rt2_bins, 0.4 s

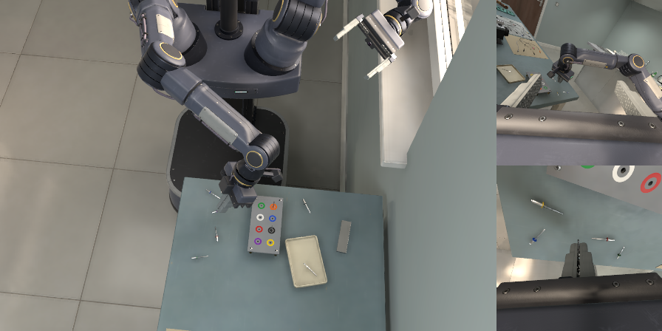R 581 55 49, 24 -40 -89, 90 43 5, 1. L 272 345 319, 73 -68 -7, -60 -69 41, 110. Camera 1257 160 1396, -51 -3 -86, -10 100 2

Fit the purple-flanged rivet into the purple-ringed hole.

0 143 145 136 209 135 92 245 128 128 128 128 128 128 0
